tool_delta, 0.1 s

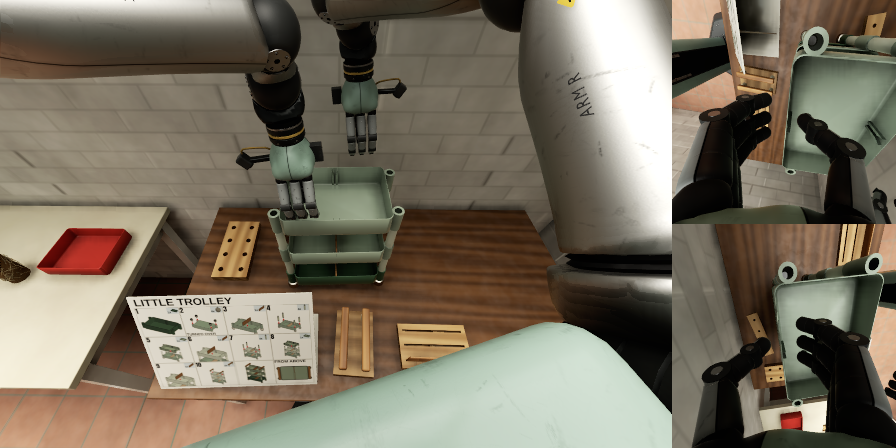R 61 377 540, 10 99 -11, 0 -11 -99, 30, tips 0 -25 145, 23 22 146, 0 23 146, -23 23 146. L -65 396 360, 10 99 -11, -1 12 99, 30, tips 0 25 145, 23 -22 146, 0 -22 146, -23 -23 147. Base. Camera 831, 0 79 61, 100 0 0

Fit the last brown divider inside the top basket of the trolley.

R499500500500500500501t500499500i500500500m500500500r500500500 L500500500500500500501t500500500i500500500m500500500r500500500 B499500493
